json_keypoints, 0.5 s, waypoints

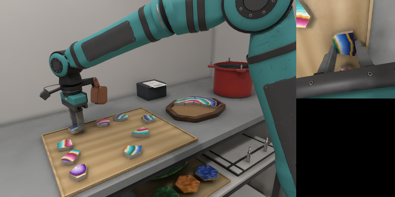R 716 342 32, 0 -1 -100, 100 7 0, 40. Camera 23 556 359, 74 -58 -33, -63 -78 -4
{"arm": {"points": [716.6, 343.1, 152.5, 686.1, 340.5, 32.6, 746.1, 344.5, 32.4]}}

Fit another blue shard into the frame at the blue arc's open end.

{"arm": {"points": [681.3, 270.0, 183.1, 660.5, 256.5, 63.1, 702.7, 283.6, 63.2]}}
